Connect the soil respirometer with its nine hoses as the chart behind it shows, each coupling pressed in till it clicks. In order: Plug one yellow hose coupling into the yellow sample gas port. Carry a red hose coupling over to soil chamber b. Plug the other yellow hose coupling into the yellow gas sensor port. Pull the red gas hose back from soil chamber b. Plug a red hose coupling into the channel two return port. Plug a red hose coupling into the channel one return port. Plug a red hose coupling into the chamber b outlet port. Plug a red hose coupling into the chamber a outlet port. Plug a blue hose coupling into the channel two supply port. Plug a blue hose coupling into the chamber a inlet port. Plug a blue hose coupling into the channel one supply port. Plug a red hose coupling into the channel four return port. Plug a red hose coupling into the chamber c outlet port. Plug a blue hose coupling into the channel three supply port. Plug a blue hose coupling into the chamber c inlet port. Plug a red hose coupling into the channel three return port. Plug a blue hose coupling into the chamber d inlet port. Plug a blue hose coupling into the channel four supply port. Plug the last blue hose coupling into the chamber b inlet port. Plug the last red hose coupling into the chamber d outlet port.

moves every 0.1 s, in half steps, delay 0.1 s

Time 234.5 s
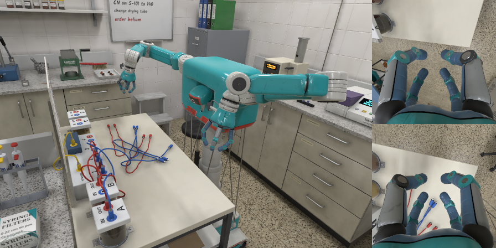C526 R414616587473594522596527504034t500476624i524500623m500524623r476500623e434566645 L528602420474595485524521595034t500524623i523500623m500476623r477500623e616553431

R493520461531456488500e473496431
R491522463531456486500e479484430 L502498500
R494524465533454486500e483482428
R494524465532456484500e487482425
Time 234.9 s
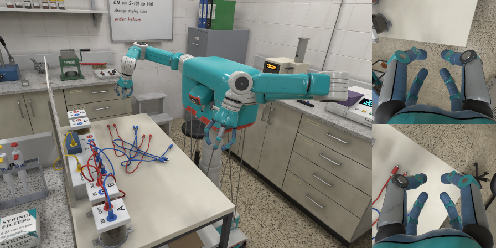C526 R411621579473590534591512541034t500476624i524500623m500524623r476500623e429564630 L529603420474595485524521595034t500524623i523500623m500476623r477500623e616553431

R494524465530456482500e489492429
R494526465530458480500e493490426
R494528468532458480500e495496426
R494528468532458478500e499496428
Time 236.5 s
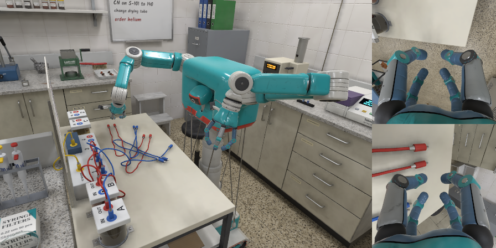C526 R406642559472577558541455579034t500476624i524500623m500524623r476500623e428568592 L529603420474595485524521595034t500524623i523500623m500476623r477500623e616553431

R493516505
R487530512500498500500
R484542514
R484546514500498500500
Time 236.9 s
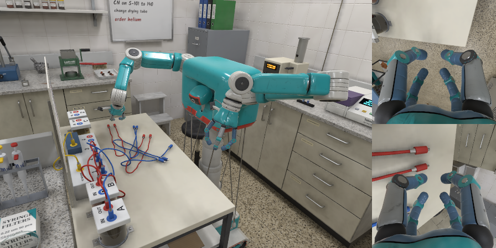C526 R404647561472577558540455580034t500476624i524500623m500524623r476500623e428572593 L529603420474595485524521595034t500524623i523500623m500476623r477500623e616553431

R485544512
R489540509
R495536507
R497526504
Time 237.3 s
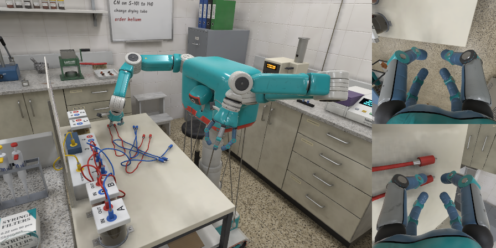C526 R401657563472577558540454580034t500476624i524500623m500524623r476500623e427578592 L529603420474595485524521595034t500524623i523500623m500476623r477500623e616553431

R499516504
R500512504
Rt500503501i495500500m500495500r503500501
hold
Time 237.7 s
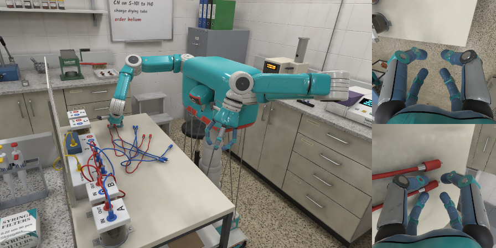C526 R401659563471577557540455580030t500480622i523500623m500524623r479500622e427579592 L530603420474595485524521595034t500524623i523500623m500476623r477500623e616553431

Rt500503501i495500500m500495500r502500501
Rt500497501i494500500m500495500r497500501
Ri494500500m500495500
Ri494500500m500495500
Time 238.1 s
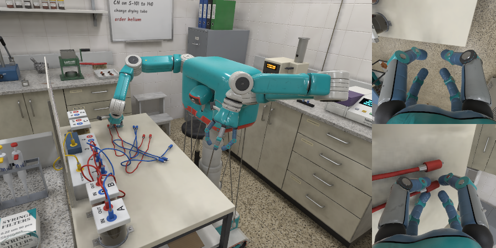C526 R401659563471577557540455580021t500484622i517500624m500518623r482500622e427579592 L529603420474595485524521595034t500524623i523500623m500476623r477500623e616553431

Ri494500499m500494499
Ri494500500m500494500
Ri494500500m500495500
Ri495500500m500495500
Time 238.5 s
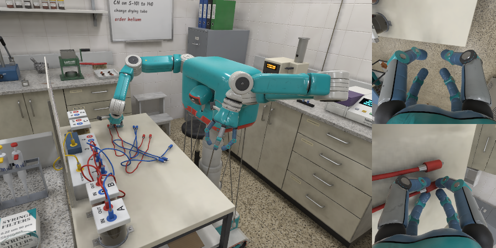C526 R401659563472577557540455580015t500483622i511500623m500512623r482500622e427579592 L529603420474595485524521595034t500524623i523500623m500476623r477500623e616553431

Ri494500500m500494500
Rm500494500
Rt500505498i487500492m500488493r508500497
Rt500504499i490500494m500491494r506500498
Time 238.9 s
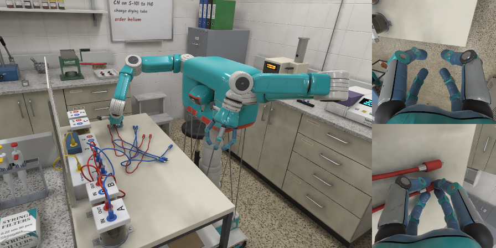C526 R401659563471577558540455580013t500483622i508500625m500509625r482500622e427579592 L529603420474595485524521595034t500524623i523500623m500476623r477500623e616553431

hold
Ri491500494
hold
hold
R502500504
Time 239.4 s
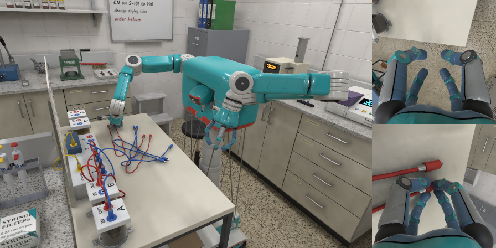C526 R401659563471576558540455580011t500484622i507500623m500509623r483500622e428579592 L529603420474595485524521595034t500524623i523500623m500476623r477500623e616553431

R502492504
R500482504
R500476502t500504498i491500495m500491495r507500497
R502472502498500502500t500505498i490500495m500490495r508500497
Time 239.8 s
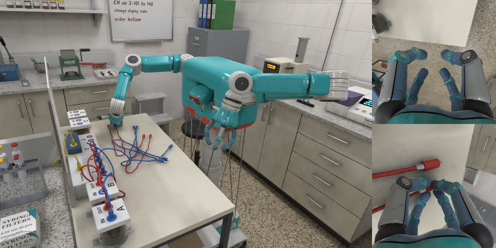C526 R401657564472577558540454580010t500484622i506500622m500507622r483500622e427577593 L529603420474595485524521595034t500524623i523500623m500476623r477500623e616553431

R502470502495502505500t500506497i489500494m500489494r509500496
R500458502487510510500t500507497i487500493m500488493r510500496e497466523
R500446500480516515500t500508496i486500492m500486492r511500495e497454529
R502434498470522520500t500509496i485500491m500485491r512500494
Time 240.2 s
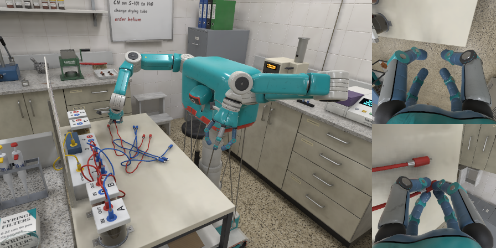C526 R401650564470579554546462581009t500485622i505500622m500507622r484500622e427570597 L529603420474595485524521595034t500524623i523500623m500476623r477500623e616553431

R503428496462526523500t500509495i484500490m500484490r514500493
R505432489459530523500t500510495i483500489m500483489r515500492
R506442483459530523500i482500488m500482488r516500491
R507448473456532521500t500511494i481500487m500481487r517500491
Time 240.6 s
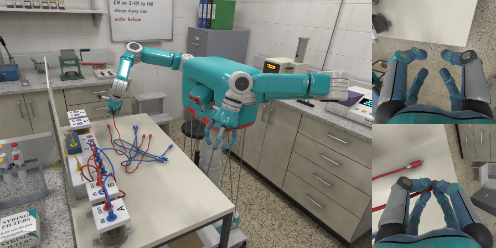C526 R401636561465586537565494576007t500486622i505500622m500506622r484500622e427561608 L529603420474595485524521595034t500524623i523500623m500476623r477500623e616553431

R506454465456532519500t500512494i480500486m500480486r518500490
R507460457456532516500t500512493i479500485m500479485r519500489
R510468450455532514500t500513493i478500484m500478484r520500488
R513474440455532514500t500514492i477500483m500477483r521500487
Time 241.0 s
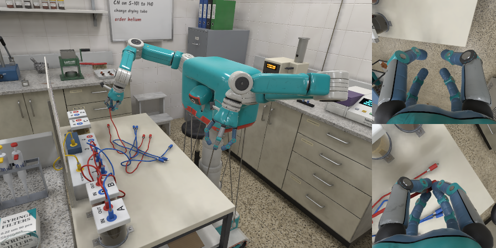C526 R402627552459589518579526555007t500486622i504500622m500506622r484500621e428559612 L529603420474595485524521595034t500524623i523500623m500476623r477500623e616553431

R513478428453534512500t500514491i476500481m500476481r523500486
R513478412453532508500t500515491i475500480m500475481r524500485
R512480398452532506500t500515490i475500479m500474479r525500484e502508449
R506484399452532504500t500516490i474500478m500473478e504510447
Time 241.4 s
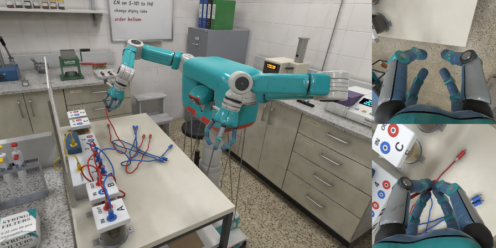C526 R404623535453588498586546522006t500487621i504500622m500506622r484500621e427560604 L529603420474595485524521595034t500524623i523500623m500476623r477500623e616553431

R498488405452532502500t500517489i473500477m500472477r526500482
R492496418452530500500i472500476m500471476r527500481
R486504433456528499500t500516489i472500475m500470475r528500480
R479514444462522499500t500517489i471500474m500470474r529500479
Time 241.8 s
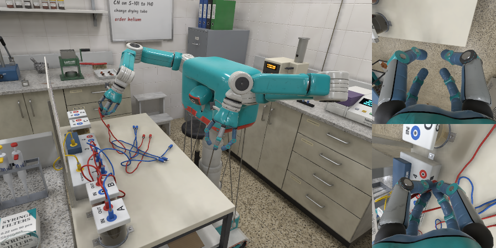C526 R403622515449583479586549485004t500489620i503500621m500506622r484500621e428565596 L529603420474595485524521595034t500524623i523500623m500476623r477500623e616553431

R474522451469516498500t500517488i471500473m500469472r530500478
R469534459482510498500t500518488i470500472m500468471r531500477
R468540470492504501500t500518487i469500471m500467470r532500476
R473534479t500519486i469500469m500467468r533500474
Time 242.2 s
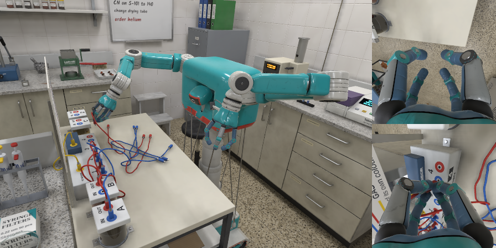C526 R396628505447579470584544467004t500489620i503500621m500506622r484500621e428573591 L529603420474595485524521595034t500524623i523500623m500476623r477500623e616553431

R482522488i468500468m500466467r534500473
R492510497
hold
hold
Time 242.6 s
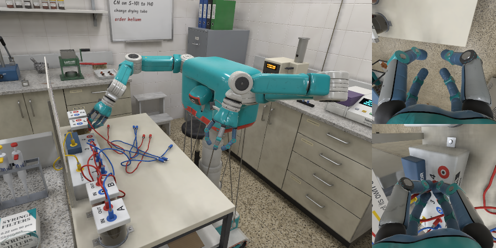C526 R392633503446579470583544467004t500489620i502500621m500506622r484500621e428576589 L529603420474595485524521595034t500524623i523500623m500476623r477500623e616553431

hold
hold
hold
hold
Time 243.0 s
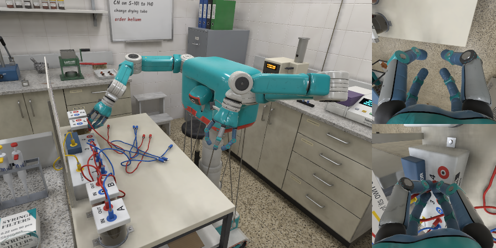C526 R392633503446579470583544467004t500489620i502500621m500506622r484500621e428576589 L529603420474595485524521595034t500524623i523500623m500476623r477500623e616553431

R498504502500496502500
R495512507503492506500
R493520509503490510500
R493520507503490510500
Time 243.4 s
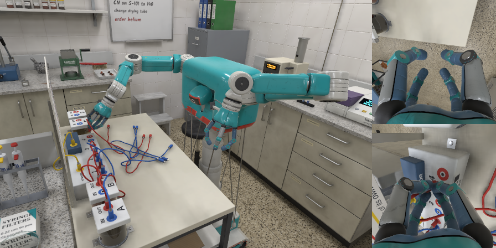C526 R392635504445578469583547470004t500489620i502500621m500506622r484500621e428577590 L529603420474595485524521595034t500524623i523500623m500476623r477500623e616553431

R497518504503494506500
R498512500
R501508496
R501506494
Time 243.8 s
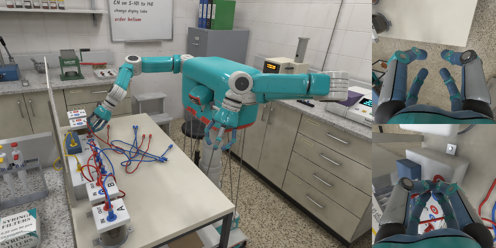C526 R390639504444576468583550474004t500489620i502500621m500506622r484500621e428579590 L529603420474595485524521595034t500524623i523500623m500476623r477500623e616553431

R500506496500500498500
R500510500500500496500t500521484i467500465m500464464r536500470
R500520500499500494500t500524480i464500458m500462457r539500464
R500528498499500492500t500527477i462500452m500460451r541500459
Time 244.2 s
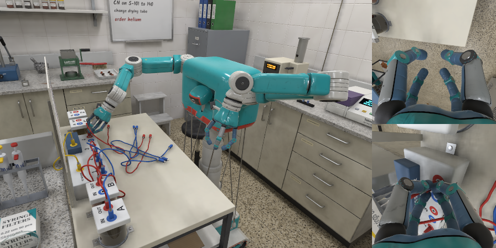C526 R390640504445577468583549474004t500489620i502500621m500506622r484500622e428580590 L529603420474595485524521595034t500524623i523500623m500476623r477500623e616553431

R500534500t500528475i462500449m500459448r542500456
R500540498501498494500
R500536498i462500449
R500530498
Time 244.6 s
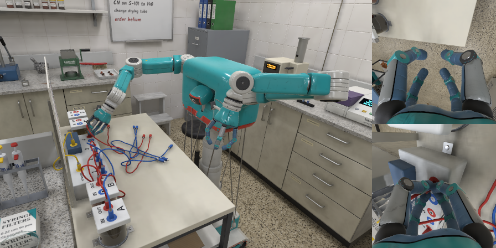C526 R390642504446577466584547474003t500489619i502500621m500506621r484500622e428582590 L530602421474595485524521595034t500524623i523500623m500476623r477500623e616553431

R500520498504500498500
R502510498502500502500
R502506498502500504500
R502502498500500504500
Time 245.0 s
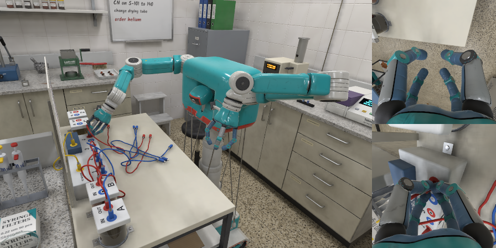C526 R390642504445577467583549474003t500489619i502500621m500506622r484500622e428581590 L529603420474595485524521595034t500524623i523500623m500476623r477500623e616553431

hold
hold
R500496498500500500500
R500492498t500527476i462500450m500460450r542500457
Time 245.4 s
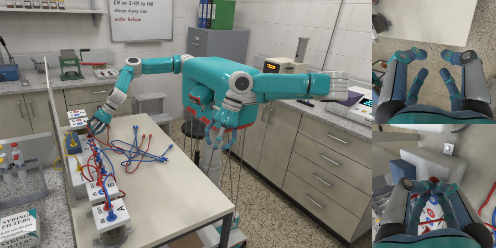C526 R391642504444576468583550474003t500489619i502500621m500506622r484500622e428581589 L529603420474595485524521595034t500524623i523500623m500476623r477500623e616553431

R500490498t500520485i470500468m500468467r535500471
Rt500503498i495500493m500492492r514500492
Rt500489503i519500502m500515501r495500501
Rt500486504i521500503m500517502r492500502 L502498502
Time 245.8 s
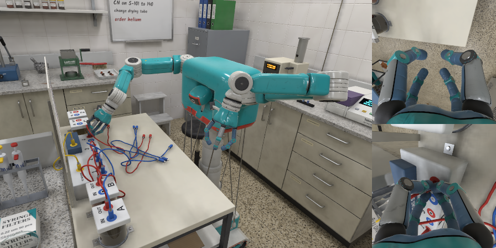C526 R391642503444576468583550474008t500487620i505500619m500509621r483500622e428581589 L529603420474595485524521595034t500524623i523500623m500476623r477500623e616553431

Rt500485504r491500502
Ri511500502r493500501
R502498502t500498500r498500500
Rt500502499
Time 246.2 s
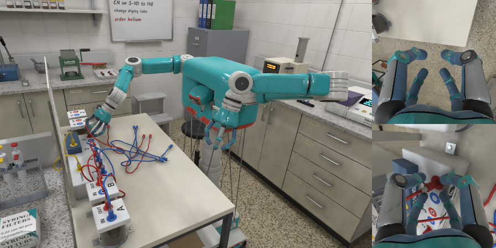C526 R390641503443576467582550474035t500473624i523500623m500522623r475500623e428581589 L529603420474595485524521595034t500524623i523500623m500476623r477500623e616553431

R502496502m500503500
R502494502t500502500r501500500
R507484505e499484504
R513474510
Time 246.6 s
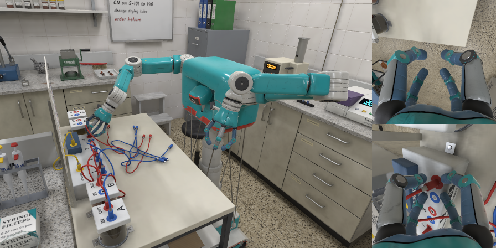C526 R391640504444576467582550474035t500476623i524500623m500524623r476500623e428579590 L529603420474595485524521595034t500524623i523500623m500476623r477500623e616553431

R522464515m500499500
R530460518m500499500
R533456520
R535456520
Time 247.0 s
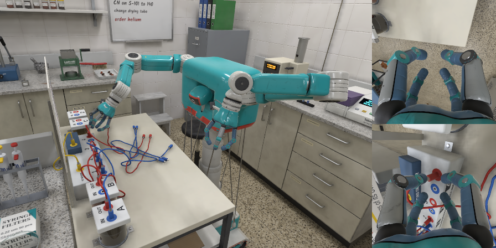C526 R397632507443576467582550474034t500476623i524500623m500524623r476500623e427574594 L529603420474595485524521595034t500524623i523500623m500476623r477500623e616553431

R535456522
R533456522
R531458524502504498500
R529462527501510494500
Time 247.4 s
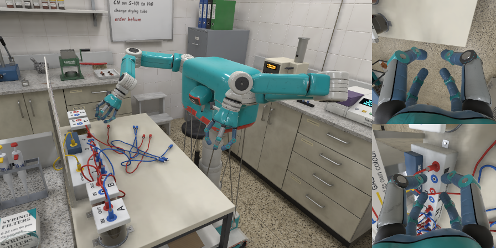C526 R404623512443576468582550473034t500476623i524500623m500524623r476500623e427568599 L529603420474595485524521595034t500524623i523500623m500476623r477500623e616553431

R522468532501522488500
R515476536500534484500
R503484540500546480500
R495492543502554480500
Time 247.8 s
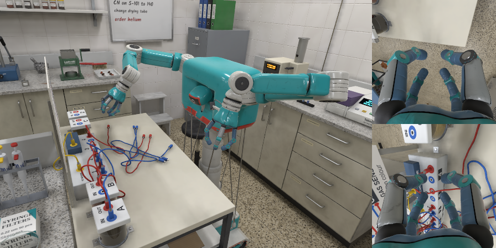C526 R407618519446582481579541454034t500476623i524500623m500524623r476500623e427565600 L529603420474595485524521595034t500524623i523500623m500476623r477500623e616553431

R487502544502558482500
R483508544502560484500e501500492
R479514545504562487500e502500486
R477516541505562493500
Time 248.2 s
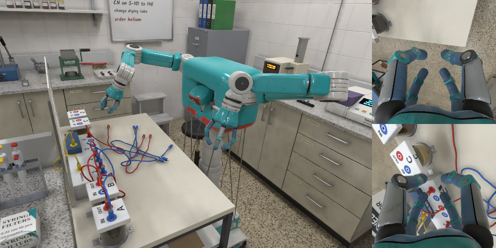C526 R404620530454588505555533424034t500476623i524500623m500524623r476500623e427564598 L529603420474595485524521595034t500524623i523500623m500476623r477500623e616553431

R477520539506560497500
R477524539508560501500
R477526539509562505500
R478528537509562507500
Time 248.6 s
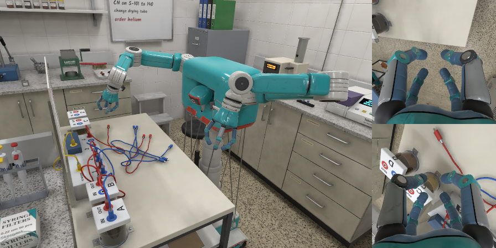C526 R399626539461588529516537409034t500476623i524500623m500524623r476500623e428568594 L529603420474595485524521595034t500524623i523500623m500476623r477500623e616553431

R480530535509560511500
R480532535512556515500e508518465
R480534533512550517500e510512465
R482536530510542517500e509516471
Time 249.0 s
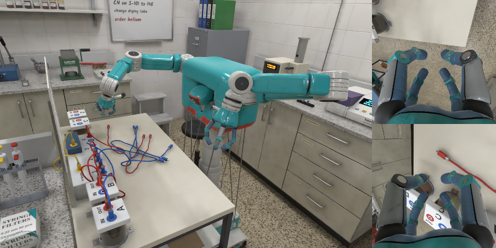C526 R395633547470581551474544414034t500476623i524500623m500524623r476500623e429573587 L529603420474595485524521595034t500524623i523500623m500476623r477500623e616553431

R484538530508530513500e502524486
R485538528505516507500e500528500
R487534526502508504500
R490524517
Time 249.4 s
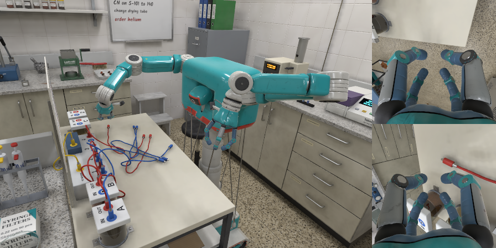C526 R391641553474577558458545421034t500476623i524500623m500524623r476500623e429578586 L529602420474595485524521595034t500524623i523500623m500476623r477500623e616553431

R497512510
hold
hold
R500498500
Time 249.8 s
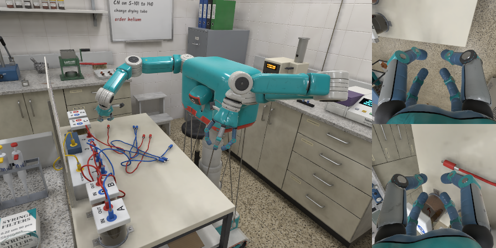C526 R391643554474577559458545421034t500476623i524500623m500524623r476500623e429579587 L529603420474595485524521595034t500524623i523500623m500476623r477500623e616553431

hold
hold
R503508506500506500500
R505522511498514500500
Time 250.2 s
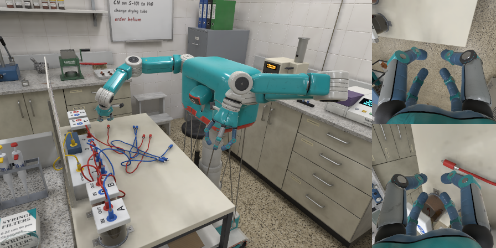C526 R391644554474577559457545422034t500476623i524500623m500524623r476500623e429580586 L529603420474595485524521595034t500524623i523500623m500476623r477500623e616553431

R506540517500524500500
R505552522500530500500
R504554520500522500500
R504548516500512500500
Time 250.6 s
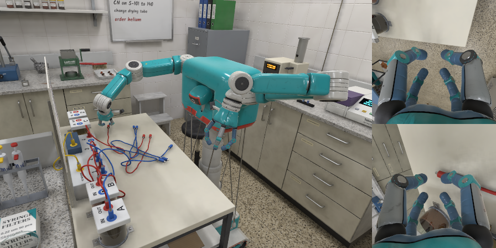C526 R392654558485577562444545431034t500476623i524500623m500524623r476500623e430587585 L529603420474595485524521595034t500524623i523500623m500476623r477500623e616553431

R503534510500506500500
R501522506
R500514502t500505500i497500501m500497501r504500500
Ri497500501r505500500
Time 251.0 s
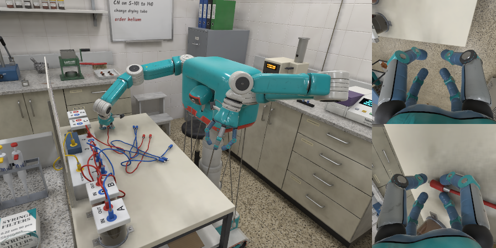C526 R392659559487577563441545433030t500477623i520500622m500520622r477500623e431591585 L530603420474595485524521595034t500524623i523500623m500476623r477500623e616553431

Rt500506500m500498502r505500500
Rt500505500i503500501m500503501r505500500
Rt500505500m500504501r505500500
Rt500505500r505500500
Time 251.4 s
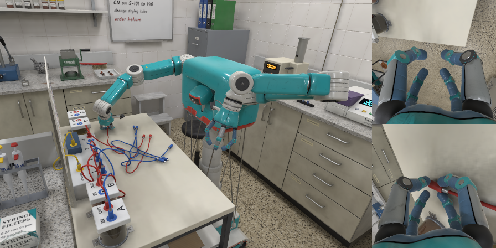C526 R392659559487577562442545432020t500484623i517500622m500517622r482500623e431591585 L529603420474595485524521595034t500524623i523500623m500476623r477500623e616553431

Rt500505500r506500500
Rt500505500r506500500
Rt500505500r506500500
Rt500506500r506500500
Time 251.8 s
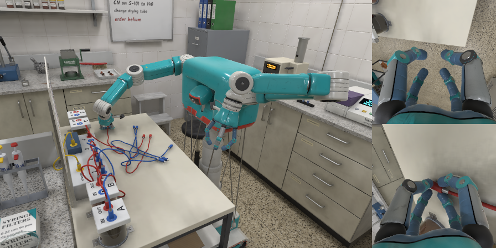C526 R392659559487577562442545432014t500490623i517500621m500517621r489500624e431591585 L529603420474595485524521595034t500524623i523500623m500476623r477500623e616553431

Rt500506500r506500500
Rt500507496i494500498m500494498r511500494
Rt500516489i481500490m500481490r524500483
Rt500511492i487500494m500486494r518500488
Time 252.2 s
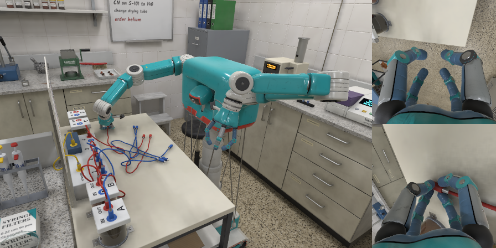C526 R392659559487577563441545433010t500493623i516500621m500516621r491500624e431591584 L529603420474595485524521595034t500524623i523500623m500476623r477500623e616553431

Rt500507496i493500497m500492497r513500492
Rt500505497
Rm500492496
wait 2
R502500502
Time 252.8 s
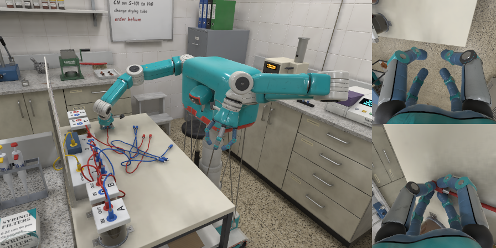C526 R392659559487576563441545433008t500495622i515500621m500516621r492500623e431591584 L529603420474595485524521595034t500524623i523500623m500476623r477500623e616553431

R502492502t500504497i493501497m500491496r512501493
R502484502t500506496i492501496
R502476502t500507496i491501496m500490496r512500493
R502472502498500502500t500507496i490501495m500489495r513500492
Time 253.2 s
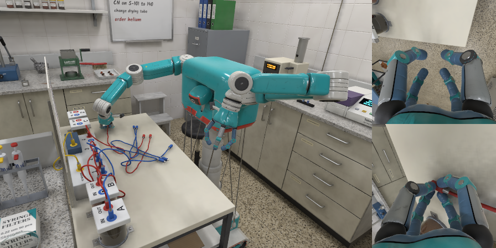C526 R392657559487577563442545432008t500495621i515500621m500516621r493500622e430589586 L529603420474595485524521595034t500524623i523500623m500476623r477500623e616553431

R502468502497502504500t500508495i489501494m500488494r515500491
R511458505491506509500t500509495i488501494m500487493r516500490e485464528
R521446507484510514500t500509494i487501493m500485492r517500489e482448553
R540436513478514519500t500510493i486501492m500484491r518500488
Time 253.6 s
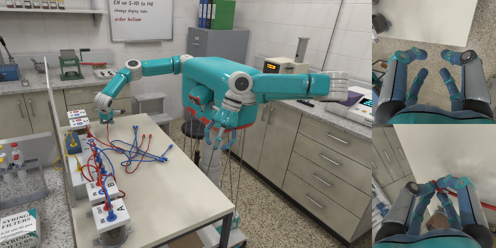C526 R394649560484580558436537432006t500496621i515500621m500516621r493500622e427582593 L529603420474595486524521595034t500524623i523500623m500476623r477500623e616553431

R559432517472518522500t500511493i485501492m500483491r519500487
R577436523470520522500t500511493i484501491m500483490r520500486
R592434525470522520500t500511492i483501490m500482489r521500485e498444579
R604434530470522520500t500512492i482501490m500481489r522500484e505436570
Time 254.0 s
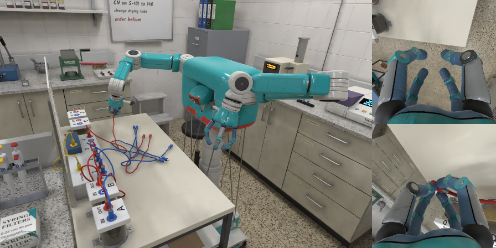C526 R410635563477587543423511437005t500497620i515500621m500515621r493500622e426570610 L529603420474595485524521595034t500524623i523500623m500476623r477500623e616553431

R611434531470522520500t500513491i481501489m500480488r523500483e510440561
R604436530468522518500t500513491i480501488m500479487r524500482e513452555
R592442525468522516500t500514490i479501486m500478485r525500480
R566450514467522514500i478501486m500477485r526500480
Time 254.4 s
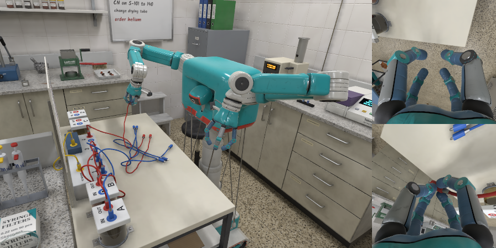C526 R431622568468591526415485450004t500497620i514500621m500515621r493500622e428559622 L529603420474595485524521595034t500524623i523500623m500476623r477500623e616553431

R536456502467522512500t500515489i477501485m500476484r527500479
R498468486467522512500t500516488i476501484m500475483r528500477
R464478472467522512500i475501483m500474482r529500476
R433488460465522510500t500517487i474501482m500473481r529500475
